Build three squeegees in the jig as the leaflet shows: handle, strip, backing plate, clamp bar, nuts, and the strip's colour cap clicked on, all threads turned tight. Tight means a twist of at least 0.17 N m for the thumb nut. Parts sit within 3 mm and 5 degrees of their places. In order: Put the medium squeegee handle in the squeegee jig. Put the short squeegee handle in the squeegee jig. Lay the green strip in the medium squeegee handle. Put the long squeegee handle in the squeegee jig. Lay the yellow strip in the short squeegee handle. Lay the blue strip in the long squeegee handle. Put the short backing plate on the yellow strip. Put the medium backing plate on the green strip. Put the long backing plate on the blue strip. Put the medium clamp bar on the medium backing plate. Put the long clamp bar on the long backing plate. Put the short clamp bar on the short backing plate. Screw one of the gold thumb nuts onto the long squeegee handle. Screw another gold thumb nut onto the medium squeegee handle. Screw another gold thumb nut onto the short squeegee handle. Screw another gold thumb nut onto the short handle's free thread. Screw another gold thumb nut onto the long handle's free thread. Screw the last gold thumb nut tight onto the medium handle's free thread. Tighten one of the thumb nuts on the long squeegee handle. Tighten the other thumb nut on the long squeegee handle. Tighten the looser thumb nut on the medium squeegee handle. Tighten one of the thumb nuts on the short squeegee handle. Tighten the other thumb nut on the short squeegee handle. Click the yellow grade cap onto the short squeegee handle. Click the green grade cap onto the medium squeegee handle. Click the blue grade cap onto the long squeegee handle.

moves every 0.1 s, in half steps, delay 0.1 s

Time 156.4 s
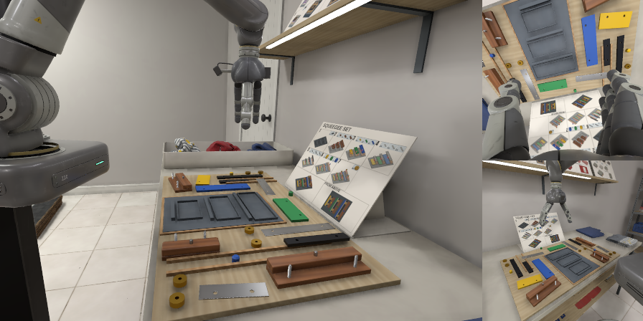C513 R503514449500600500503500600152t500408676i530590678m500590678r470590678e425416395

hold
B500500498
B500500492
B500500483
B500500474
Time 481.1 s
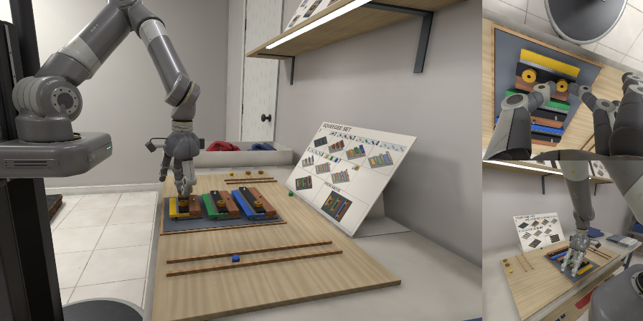C513 R458566433498600504447496585019t500477676i530611667m500519678r470611667e405432480

Rt500497500m500503500
Rt500496500m500504500
Rt500496500m500504500
Rt500498500i500504497m500504500r500504497
Ri500508494r500509494
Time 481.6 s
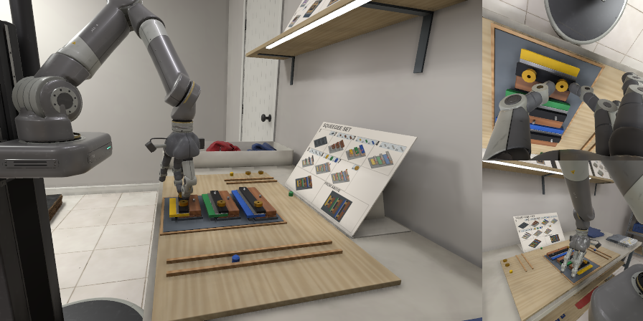C513 R458566433498600504447495585027t500473676i530611667m500523678r470611667e405432480

Ri500510492r500510493
Ri500509493r500509493
Ri500506495
Rr500504497
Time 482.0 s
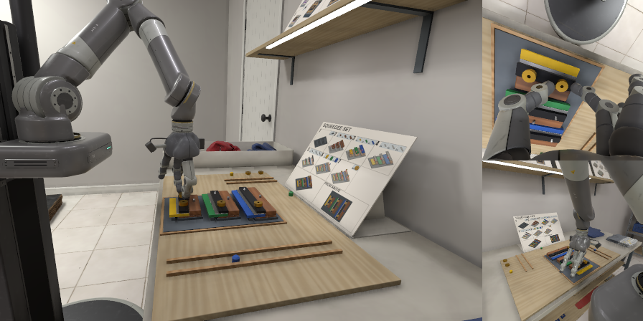C513 R458566433498600504447495585030t500472676i530621660m500526678r470621660e405432480

hold
R500496500t500499500i500501499m500501500e497504507
R501482502500498500500e487502509
R505472511500490500500e477504516
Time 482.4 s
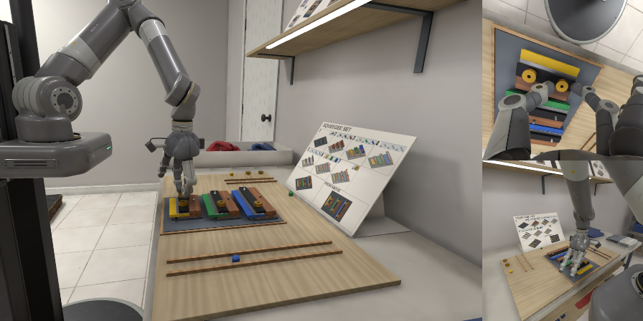C513 R458566433498600504447495585030t500472676i530624657m500526678r470625657e405432481

R516474533500470500500e475520538
R530482555500448500500e478540555
R540492572498434501500e482540550
R543498580500426500500e488516521
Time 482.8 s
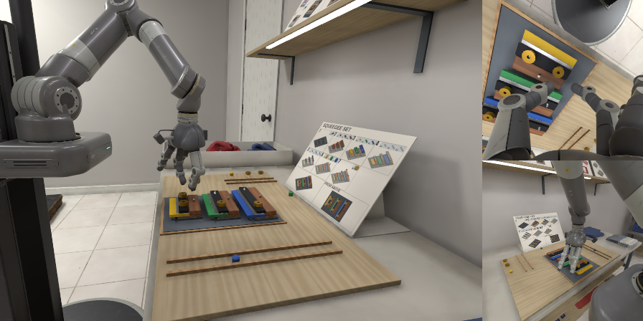C513 R461560439497600503429496570031t500472676i530624657m500526678r470625657e399436489

R543500580500422500500e493496497
R544500582500422497500
R545500583502422499500
R544500582502422499500e514490485
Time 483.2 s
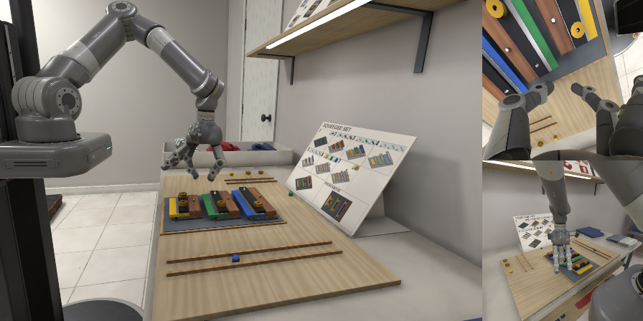C513 R471560457496600500402496519032t500472676i530624657m500526678r470625657e397438491

R543500580502424499500e517490483
R544498582502424499500e521496488
R544500582502424499500
R544500582502422499500
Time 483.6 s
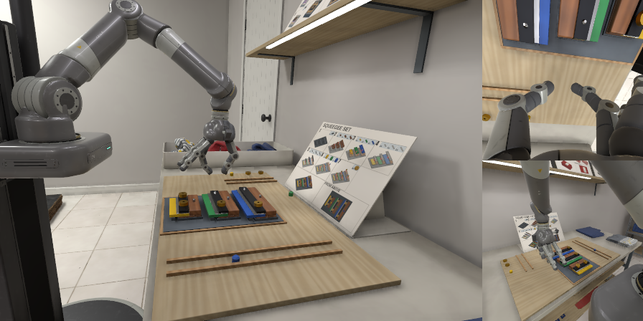C513 R481560476496600498409496459032t500472676i530624657m500526678r470625657e402437488

R544500582503422498500
R543500583503424498500
R543500580502424499500
R544500582502422499500
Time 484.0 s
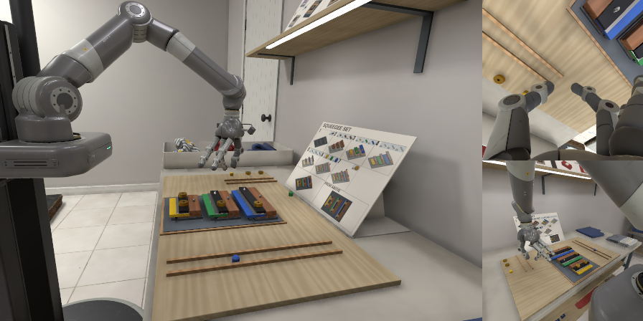C513 R491560494498600497449497414032t500472676i530624657m500526678r470625657e408440488

R544500582503424498500
R543500580502424499500
R543498580502422499500
R542502578503426500500
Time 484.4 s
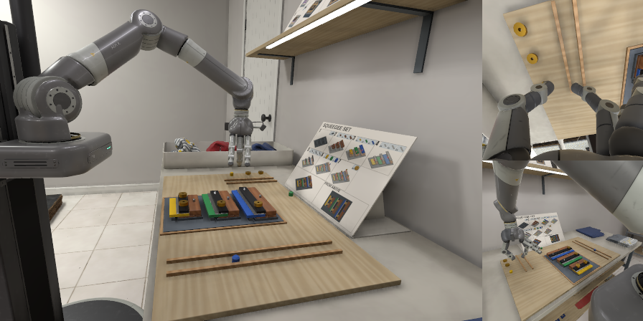C513 R500560513500600497507497400032t500472676i530624657m500526678r470625657e416446489

R536512567503436500500
R530522552503450500500
R516528528502472499500
R504528509
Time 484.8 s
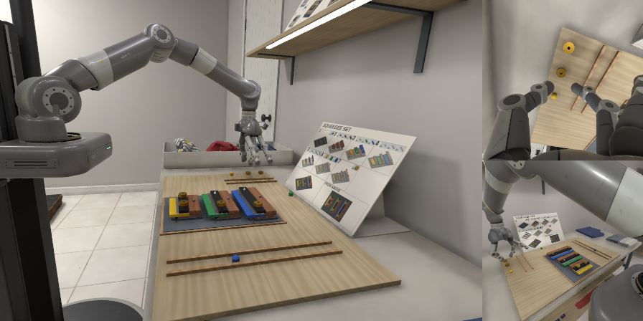C513 R509563528500600497554498416032t500472676i530624657m500526678r470625657e426456490

R500516500503500498500
hold
hold
R499500498
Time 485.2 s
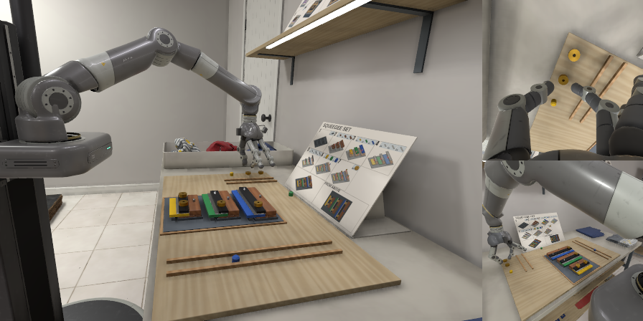C513 R509566529501600499558498418032t500472676i530624657m500526678r470625657e427458490

hold
hold
hold
R500512497
R501524494500500503500
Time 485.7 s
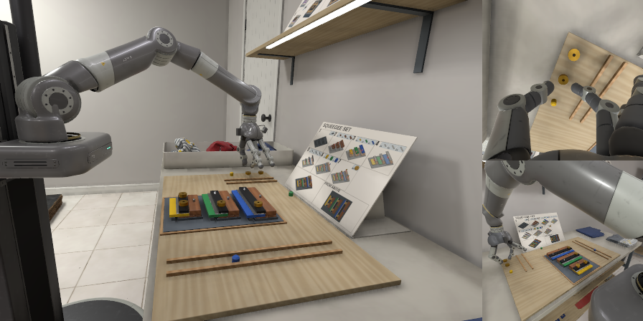C513 R509567529502600499557498418032t500472676i530624657m500526678r470625657e427458490

R501530494
R502530496
R499526498
R500520500
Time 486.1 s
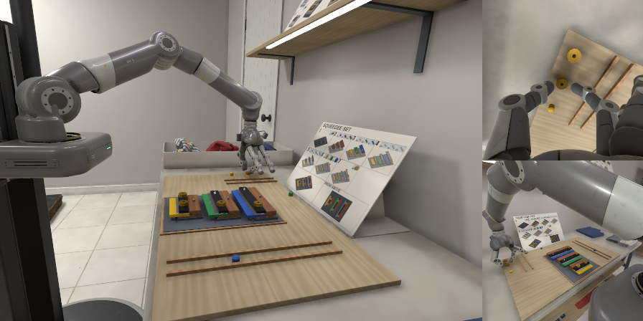C513 R509573528500600499557499418032t500472676i530624657m500526678r470625657e429461491

R500512500
hold
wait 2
Rt500505500m500495500
hold
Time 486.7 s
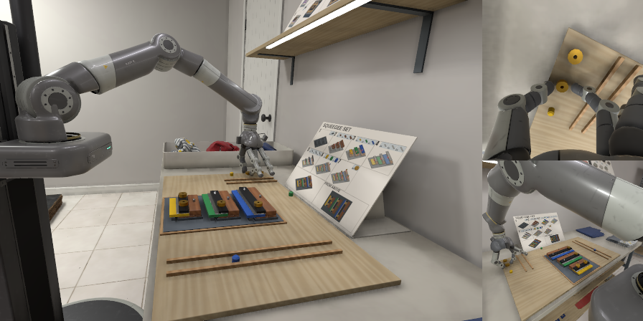C513 R509575528500600499557499418031t500472676i530624657m500526678r470625657e429462491

Rm500495500
Rt500505500m500495500
Rt500505500m500495500
Rt500501500m500499500
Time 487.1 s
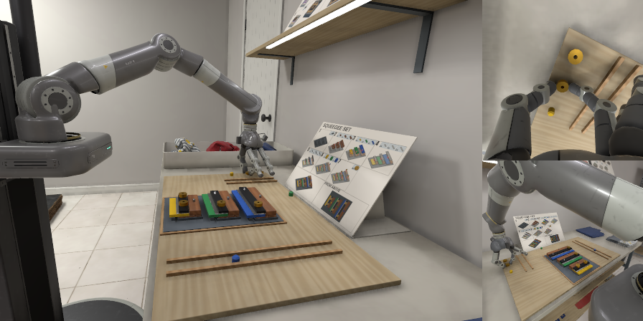C513 R509575528500600499557499418022t500476676i530624657m500521678r470625657e429462491

Rt500503499i500497502m500495498r500498502
Ri500493506m500494497r500494505
Rt500505498i500492506m500492497r500493506
Ri500493505m500493498r500493506
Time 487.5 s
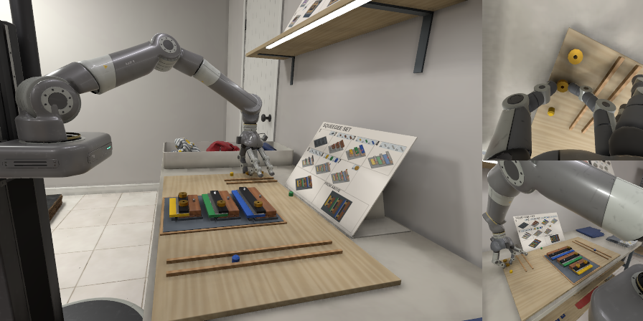C513 R509575528500600499557499418020t500477676i530622659m500520678r470623659e429462491

Ri500492506r500493505
hold
Rt500504499i500495504
Ri500493504r500495503
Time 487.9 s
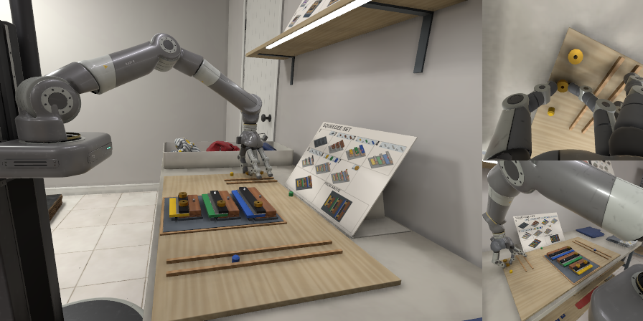C513 R509575528500600499557499418019t500478676i530613666m500520678r470613666e429462491

Rr500494504
hold
R500496500i500499501r500496502
R500486500
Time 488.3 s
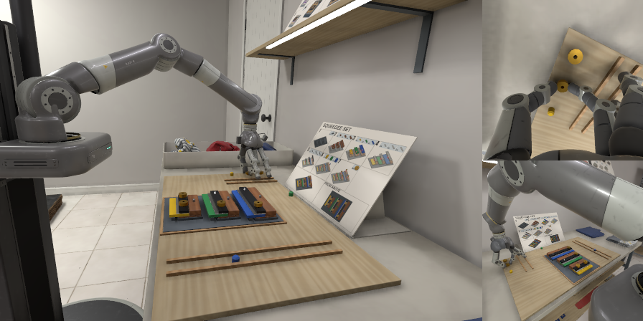C513 R509575528500600499557499418019t500478676i530606670m500520678r470608670e429462491

R500466500
R500446500
R499440488500482500500
R497446472500456500500
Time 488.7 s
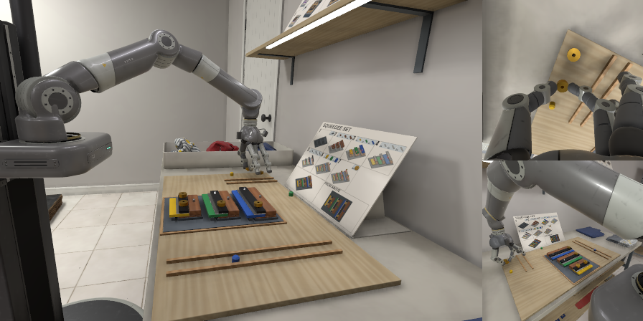C513 R509568528500600499557499418019t500477676i530606671m500520678r470605671e428459490

R497464458500434500500
R498484452500422500500
R496498451498416501500
R497500448498414501500
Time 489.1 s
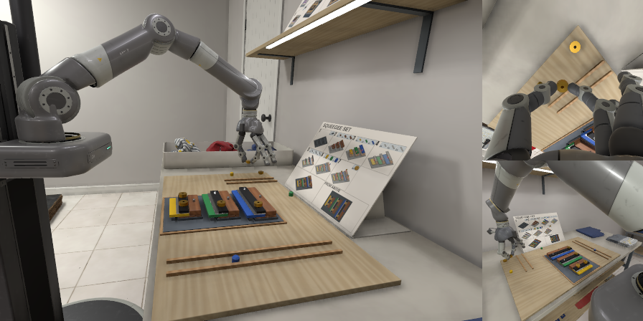C513 R509560520501600499588498452019t500477676i530606671m500520678r470606670e427448482

R497500448500414500500
R496498446500414500500e507472455
R495498449500414500500
R496500451500416500500
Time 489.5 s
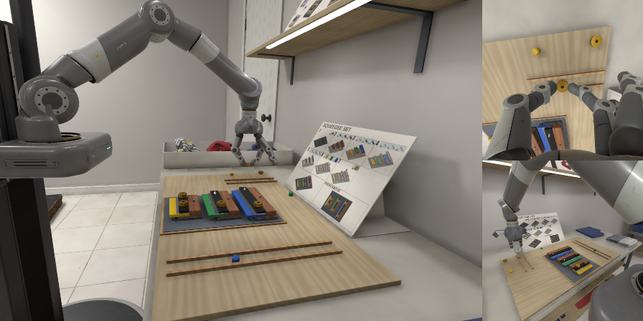C513 R508560508502600500598498518019t500477676i530606671m500520678r470606670e430442472

R497500448498414501500
R496500446498414501500
R497498448500414500500
R497500448500416500500
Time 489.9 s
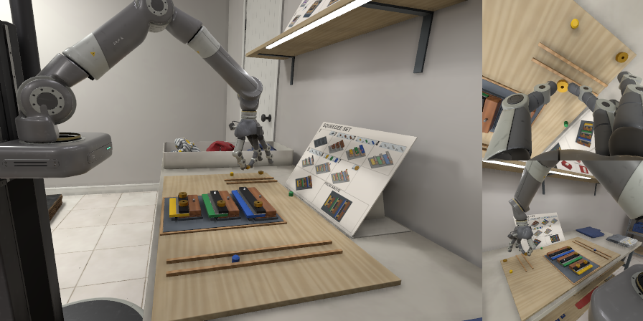C513 R507560497501600501566498575019t500477676i530606671m500520678r470606670e432437460

R497500448500416500500
R495500449501414502500
R497498448500414500500
R497500448500414500500
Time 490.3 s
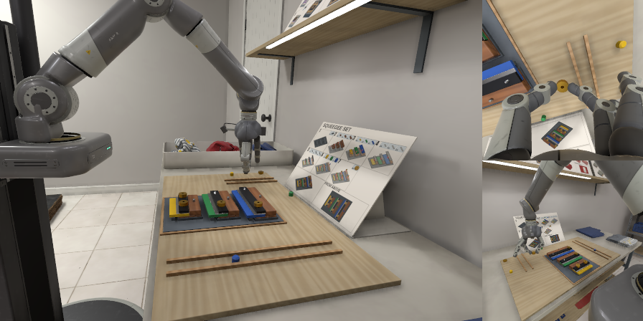C513 R506560486501600502506498600019t500477676i530606671m500520678r470606670e434433448

R495500449498414501500
R497500448498414501500
R497498448500414500500
R497500448501414502500
